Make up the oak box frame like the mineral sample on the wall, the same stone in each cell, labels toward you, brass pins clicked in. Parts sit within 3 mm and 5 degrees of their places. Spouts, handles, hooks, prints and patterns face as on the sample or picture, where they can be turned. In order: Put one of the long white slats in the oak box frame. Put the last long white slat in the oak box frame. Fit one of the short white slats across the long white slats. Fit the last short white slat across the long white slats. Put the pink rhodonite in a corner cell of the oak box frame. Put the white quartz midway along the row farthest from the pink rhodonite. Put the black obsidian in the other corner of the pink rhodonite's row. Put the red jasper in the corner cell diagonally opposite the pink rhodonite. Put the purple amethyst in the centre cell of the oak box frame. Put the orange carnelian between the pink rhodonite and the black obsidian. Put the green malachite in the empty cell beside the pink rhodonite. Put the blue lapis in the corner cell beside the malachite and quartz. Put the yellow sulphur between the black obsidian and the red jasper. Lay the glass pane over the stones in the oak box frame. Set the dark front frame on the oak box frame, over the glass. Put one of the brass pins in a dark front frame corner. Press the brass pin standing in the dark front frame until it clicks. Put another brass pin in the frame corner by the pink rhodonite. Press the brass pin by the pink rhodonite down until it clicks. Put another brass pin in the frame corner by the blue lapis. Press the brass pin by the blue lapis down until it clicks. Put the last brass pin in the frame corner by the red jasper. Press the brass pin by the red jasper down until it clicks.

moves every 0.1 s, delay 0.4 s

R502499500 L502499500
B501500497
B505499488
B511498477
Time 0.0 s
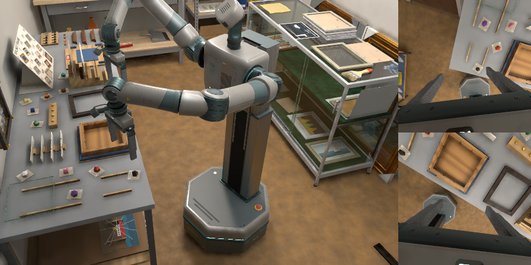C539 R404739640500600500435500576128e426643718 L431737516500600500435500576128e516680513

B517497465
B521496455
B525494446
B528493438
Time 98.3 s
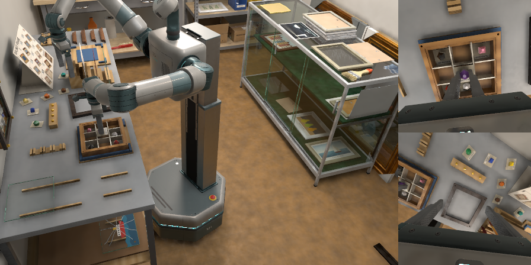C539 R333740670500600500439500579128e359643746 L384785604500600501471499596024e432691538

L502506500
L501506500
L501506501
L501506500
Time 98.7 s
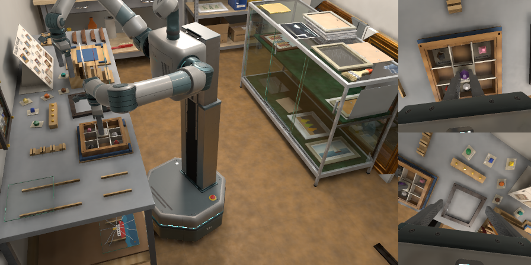C539 R333740670501600500439500579128e359643746 L384786603500600501471500596024e432692538

L501506500
L501506500
L501506500
L502506500
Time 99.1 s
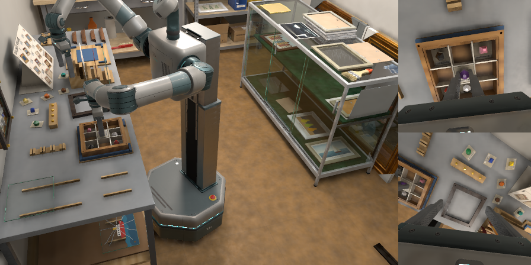C539 R333740670500600500439500579128e359643746 L384789603500600500470500596024e432693538

L502506500
L502506500
L501506500
L501506500
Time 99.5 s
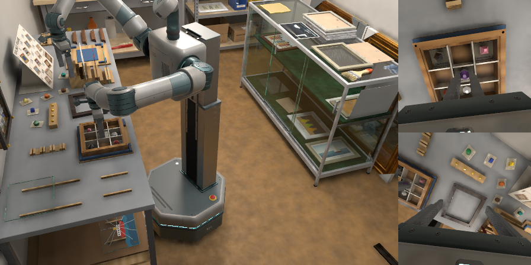C539 R333740670500600500439500579128e359643746 L384792603500600501470500596024e432695538

L501506500
L502505500
hold
L501499500
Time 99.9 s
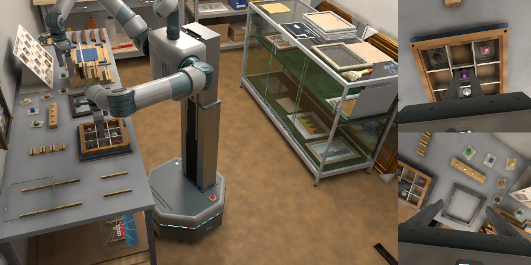C539 R333740670500600500439500579128e359643746 L384794604500600501470499596024e431697538

hold
hold
hold
hold
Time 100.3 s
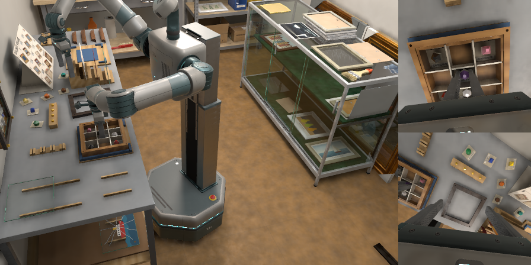C539 R333740670500600500439500579128e359643746 L385796604500600500471500596024e431698539

hold
L502499499500500500510
L501499499499500500507
hold
L501491500
L502479500
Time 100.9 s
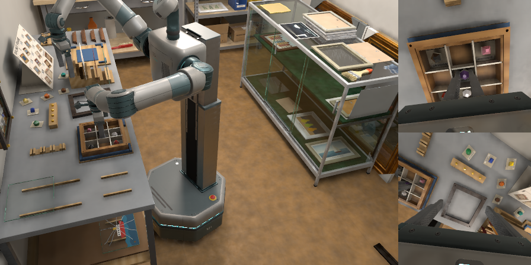C539 R333740670500600500439500579128e359643746 L384795604500600501470500596024e431698539

L503465499
L505456498501499500500
L513453489500494500500
L525457477500486500500e532470480
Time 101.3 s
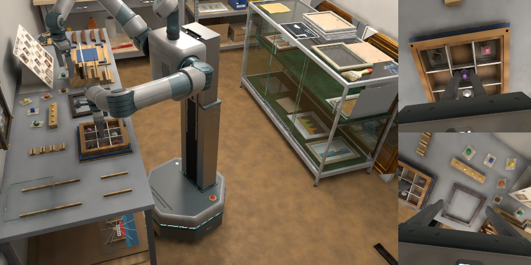C539 R333740670501600500439500579128e359643746 L384794603500600500470500596031e431698539

L535461467500481500500e543470474
L540463463500478500500
L541464463500478500500
L541464463500477500500
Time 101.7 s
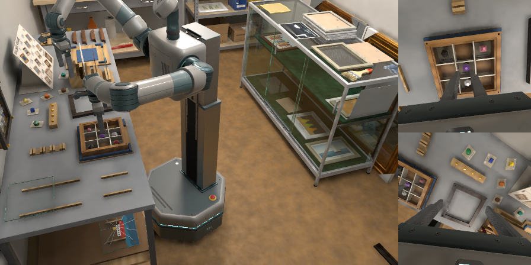C539 R333740670501600500439500579128e359643746 L387779601500600500467500594031e435689537

L541464463500477499500
L541464463500477499500
L540464463500478499500e561482483
L541464462500478500500
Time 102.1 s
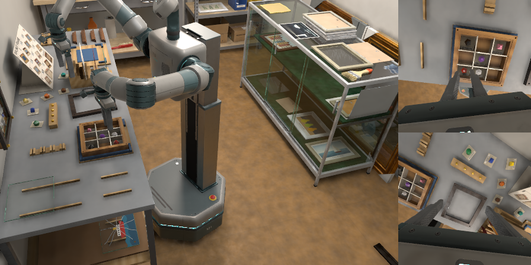C539 R334740670501600500439500579128e359643746 L400766588499600500443500582031e452679527

L541464463500478499500
L541464463500477499500
L540464463500478499500
L539465464500478499500
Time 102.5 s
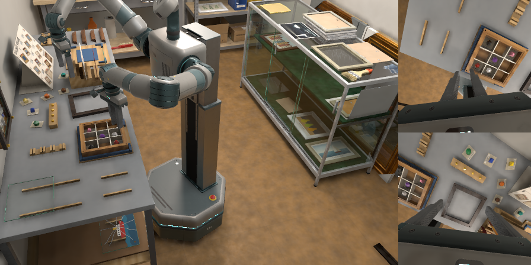C539 R333740670501600500439500579128e359643746 L414753575499600500422499563031e473672519

L535469468500481499500e551498499
L528475475500485499500
L518484484499490500500
hold
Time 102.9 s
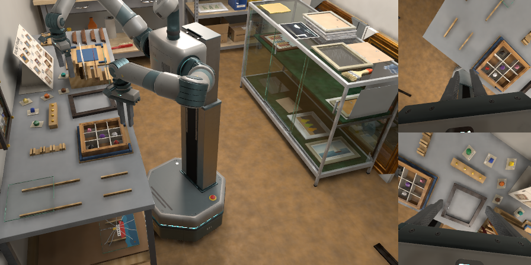C539 R334740670501600500439500579128e359643746 L428741562499600500408499539031e497669515

L503497498
hold
hold
hold
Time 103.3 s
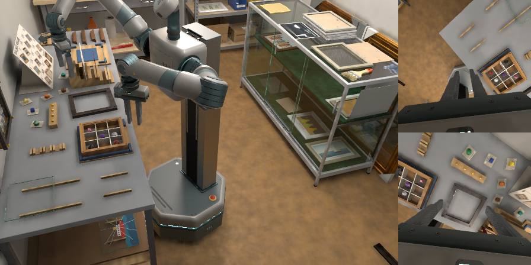C539 R334739670500600500439500579128e359643746 L437733553499600501403499522031e513669515

hold
R501499502
R500498503
R499497505
R498496506499501501500
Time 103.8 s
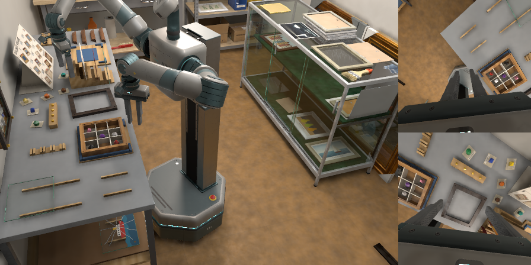C539 R334740670500600500439500579128e359643746 L438732553500600500402500522031e514668515

R497496508e503500507
R497495510e504500508
R496495512499500501500e505500510
R496494514498501501500e507501513
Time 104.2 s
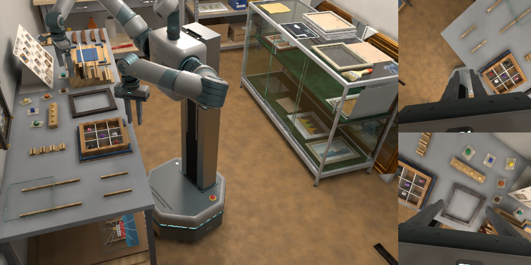C539 R333739671500600500439500579128e359643747 L438732553500600500402500522031e514668515

R495494516498501501500e507502515
R495494517498501501500e508503516
R495494518498501501500e508504517
R495494520498501501500e509505518
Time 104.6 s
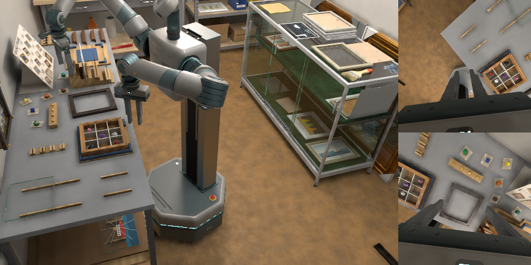C539 R331738675499600499440501580128e361644751 L438732553500600500402500522031e514668515

R495493521498501501500e509506520
R495494522497500501500e510507522
R496495522497500501500e510508522
R497496522497500501500e511510523
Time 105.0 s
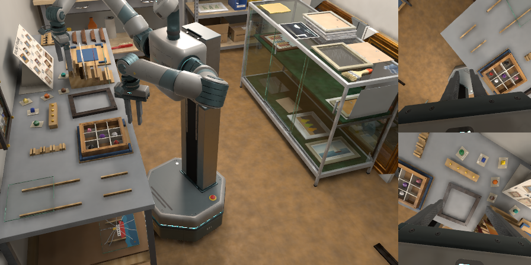C539 R329736680498600496441503580128e364645757 L438732553500600500402500522031e514669515

R497497522496500501500e511512523
R498498522496500501500e511514524
R498499522496500500500e510516525
R500500522496499500500e510518524
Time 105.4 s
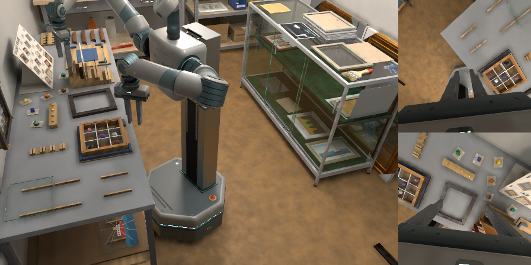C539 R327734688497600492441505581128e368648766 L438732553500600500402500522031e514668515

R500502520495498500500e509520524
R501504519495498500500e509522523
R502505517494497499500e508524523
R503507515494496499500e506526521
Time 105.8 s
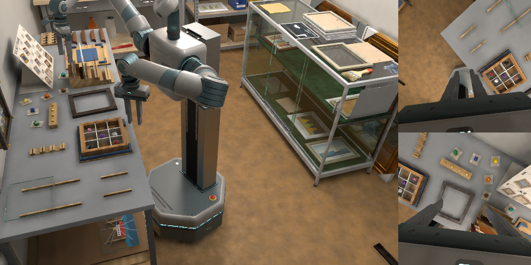C539 R326734696497599486441509580128e373653776 L438732553500600500402500522031e514669515

R503507512494496500500e505527520
R503509509494495500500e503530518
R504510506494494500500e501531516
R505511503494493499500e499533514
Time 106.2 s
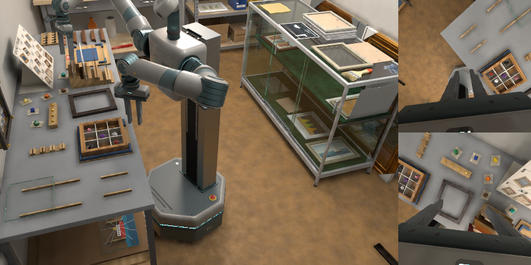C539 R326735702498598479438516577128e376661785 L438732553500600500402500522031e514669515

R506512500494492499500e497534512
R506513497493491499500e495536510
R506512493493490500500e493536508
R506512490493490500500e491536505
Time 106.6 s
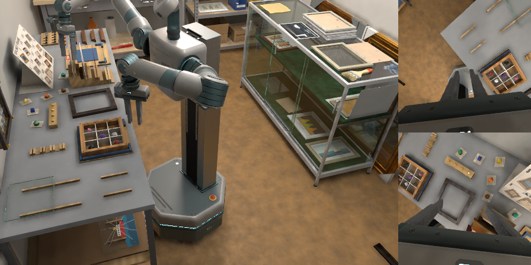C539 R327739705500596471433522571128e378672792 L437732553500600500402500522031e514669515

R506511487494489501500e488535501
R507511484494488501500e486534498
R507509481494487501500e484534496
R508509479494486501500e482533493
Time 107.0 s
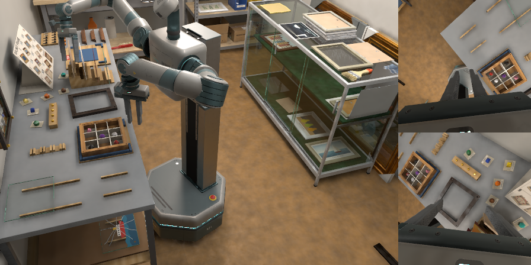C539 R328744704505593463426528561128e378684796 L437732553500600500402500522031e514669515

R509507477495485502500e480530490
R509506476495484502500e480526489
R510505475496484503500e479522486
R511504475496484503500
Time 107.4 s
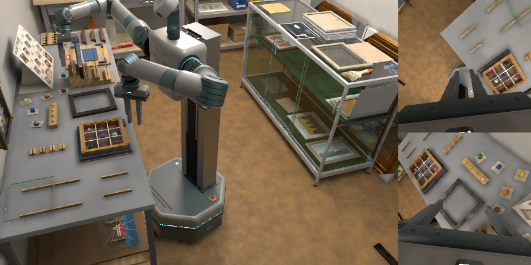C539 R330748698510589456418532547128e374696797 L437732553500600500402500522031e514668515

R512502475497483503500
R512500475497483504500e477515480
R511499475498483504500e477510479 Le499499500
R512498476499483505500e476506478
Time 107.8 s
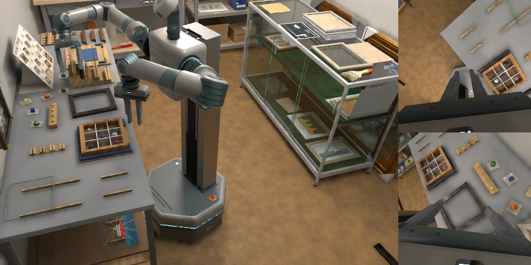C539 R333750690516587454409532528128e367705793 L437732553500600500402500522031e514669515

R512497476499482505500e476501476 Le499501500
R513495475500481506500e475499474
R511495478500482506500e478495475 Le500500500
R510494481501483506500e480493475
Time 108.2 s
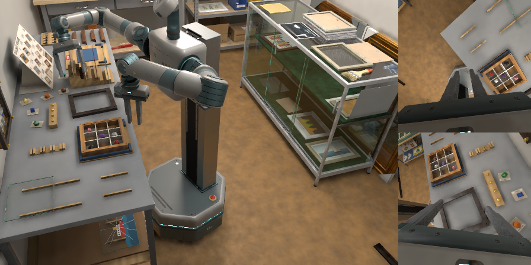C539 R337751681522587455405529509128e360710787 L437732553500600500402500522031e514668515

R509493483501484506500e482490476
R509492485502484507500e483487476
R508492487502484507500e484485476
R507491488503485507500e486483479
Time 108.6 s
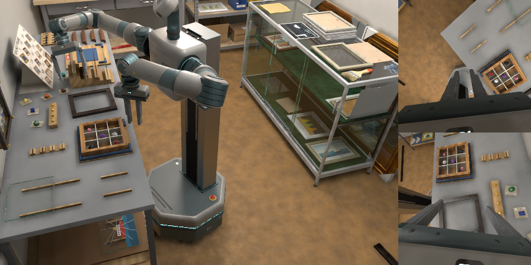C539 R340750673526588460403522486128e352710779 L437732553500600500402500522031e514668515

R506491489503486507500e487481478
R505491492504487507500e489479480
R504490494504487507500e491477481
R503490495504488507500e493476483
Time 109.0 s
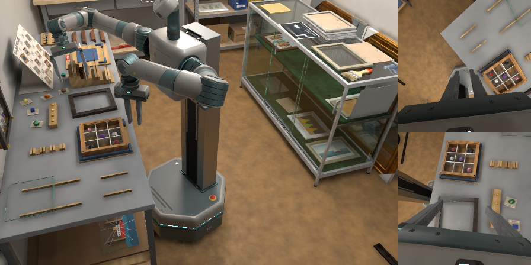C539 R343748667525591468407515467128e346706771 L438732553500600500402500522031e514668516

R503490496504489508500e494478483
R502490497504489507500e495478484
R501490499505490507500e496478485
R500490500505491507500e498476486
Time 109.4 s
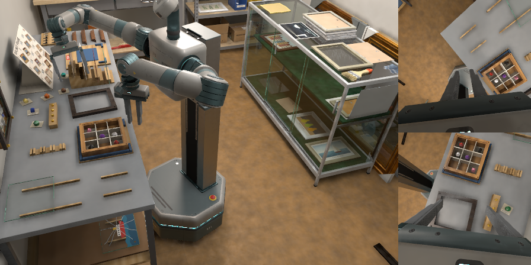C539 R344745664522595476412509453128e342699764 L437732553500600500402500522031e514668516

R500490501505492507500e499478488
R500490502504492506500e500480489
R500490502504493506500e501480490
R499490503504494505500e502480491
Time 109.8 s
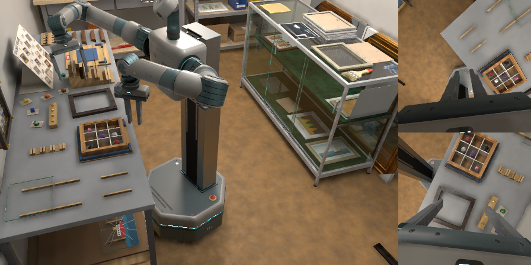C539 R344741663516597484419504442128e340691759 L437732553500600500402500522031e514668516

R499491503504494505500e502480491
R498491503504495505500e502482492
R499492503504495505500e502484493
R499492504503496504500e503486495
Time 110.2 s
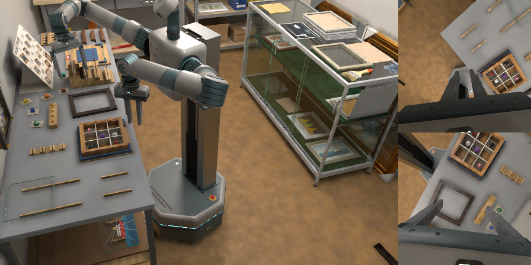C539 R344738664510599490424501435128e341683755 L438732553500600500402500522031e514668516

R499493504503497503500e503487495
R499493504503498503500e502489495
R499495503502498503500e502490495
R500495502502498502500
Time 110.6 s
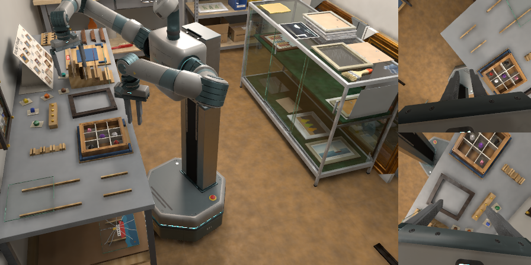C539 R343735665505600496429500430128e342677753 L438732553500600500402500522031e514668516

R500496502501498502500
R501497502501499501500
hold
hold
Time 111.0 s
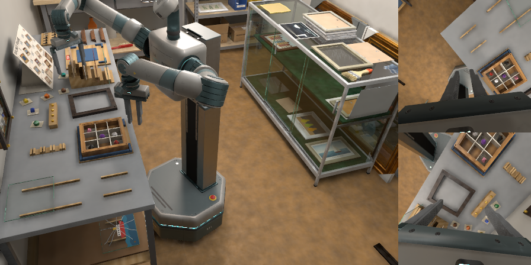C539 R342733666501600499431500428128e343673752 L438732553500600500402500522031e514668516

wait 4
R502498501
hold
hold
hold
R491508506501500501460
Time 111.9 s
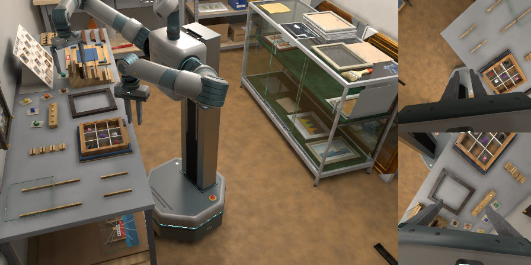C539 R342733666500600500432500427128e343671751 L438732553500600500402500522031e514668516

R480518512501500501460
R467529520501500501460e498521513
R459535525501500502460e499524516
R454538527501500502460e500524516
R454540528502500502487
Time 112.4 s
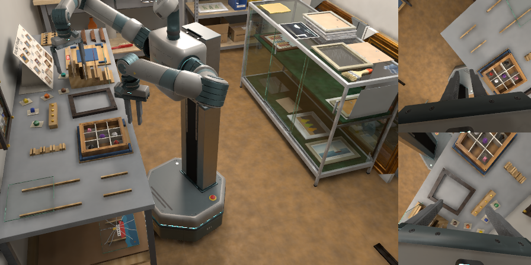C539 R342733667500600500432500427121e343672751 L438732553500600500402500522031e514668516

R454540528502500503500
R454540528502500503500
R453539527502500503500
R453540528502500503500e498517504
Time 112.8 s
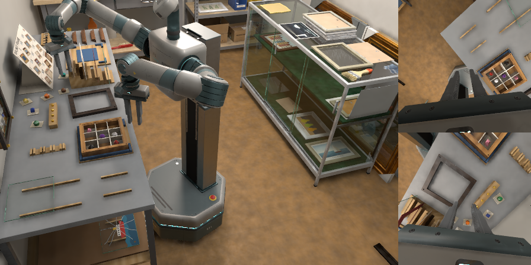C539 R328745674499600502432500427041e343680757 L437732553500600500402500522031e514668516

R453540527502500503500e497519502
R453539527502500503500e496520500
R453539527502500503500
R455537526
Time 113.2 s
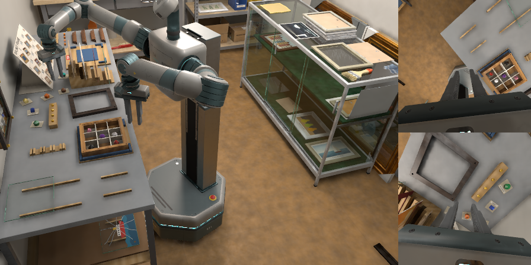C539 R311759684497600504432501427039e343689761 L438732553500600500402500522031e514668516

R464533521501500503500
R475525514
R488514506
R496505502
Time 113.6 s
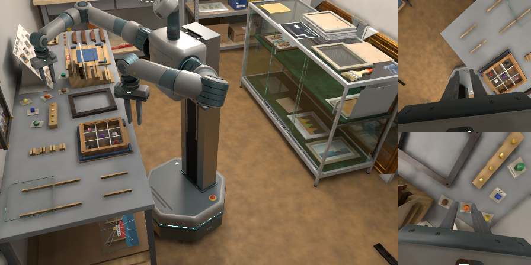C539 R294774694495600506432501427039e342695762 L437732553500600500402500522031e514668516

hold
hold
hold
hold
